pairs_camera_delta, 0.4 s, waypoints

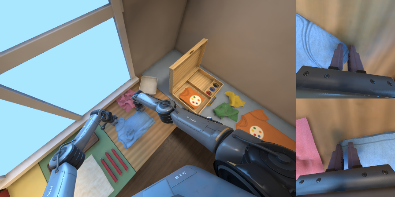R -72 110 970, 1 40 92, 70 65 -29, 15. L -305 219 923, 0 39 92, -70 -66 28, 16. Base. Head -25 67. Camera 948, 0 -40 -92

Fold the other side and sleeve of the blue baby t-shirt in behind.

R: position x=+5 y=+6 z=-1 rotation rx=+0.2 ry=-0.4 rz=+0.1 grip=-15 | L: position x=+5 y=+7 z=+0 rotation rx=-0.4 ry=+0.0 rz=+0.1 grip=-14 | base forward=+0 left=+0 turn_left=+0.0
